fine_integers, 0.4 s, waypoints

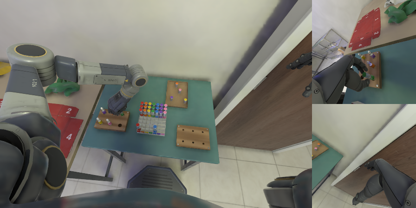R 452 -421 1210, 0 0 -100, 100 0 0, 96, tips 15 -12 123, 21 106 124, 4 106 125, -13 107 122, -28 104 102. L 405 225 950, 0 0 -100, 50 -86 -1, 22, tips 14 -28 124, 24 -65 125, 6 -65 125, -10 -41 64, -22 -40 58. Base. Head 7 59. Camera 101 6 1547, 51 6 -86, 12 -99 0
45179,-42067,121033,-22193,-22192,2,9600,1495,-1203,12307,2111,10564,12424,395,10633,12532,-1255,10668,12163,-2814,10436,10223,40515,22490,95008,-30276,-8205,41,2248,1437,-2777,12425,2383,-6513,12537,618,-6538,12527,-1042,-4131,6374,-2184,-3963,5796,0,0,0,1182,10280

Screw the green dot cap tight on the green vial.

45178,-42065,121024,-22202,-22201,0,9600,1492,-1200,12307,2112,10562,12425,393,10631,12533,-1256,10666,12164,-2815,10434,10224,40534,22513,95041,-23291,-21046,12,2211,1456,-2832,12380,2382,-6520,12535,616,-6551,12529,-1030,-4117,6534,-2117,-3929,5942,23,7,-1,1174,10273
